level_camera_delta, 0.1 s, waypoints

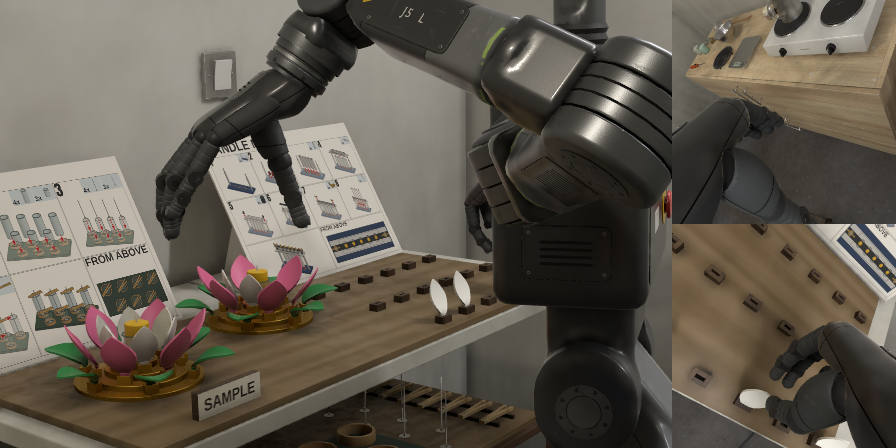R 266 405 1876, 22 96 -18, -75 28 60, 15, tips 15 32 125, 24 62 126, 6 62 126, -10 40 66, -22 40 59. L -95 187 1003, 0 100 0, 99 0 17, 96, tips 15 12 123, 21 -106 124, 4 -106 125, -13 -107 122, -28 -104 102. Base. Camera 504, 0 19 98, 100 3 0

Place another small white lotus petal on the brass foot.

R498501499500500500501t500500500i500500500m501500500r500500500l500500500 L500500500500501500500 B500500500
